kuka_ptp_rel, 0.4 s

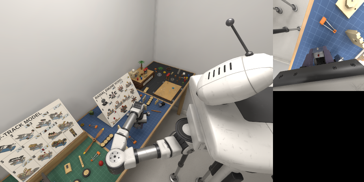R joints -27 91 91 134 90 89 155, 507 -219 78, 1 1 -100, 99 15 1, 31. Torso joints 624. Base. Camera 429 389 965, 10 -75 -65, -99 -11 -3

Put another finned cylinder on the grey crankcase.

PTP_REL {A1 0.37, A2 -0.26, A3 0.91, A4 -0.23, A5 0.65, A6 -0.27, A7 0.38}
GRIP(25.6)
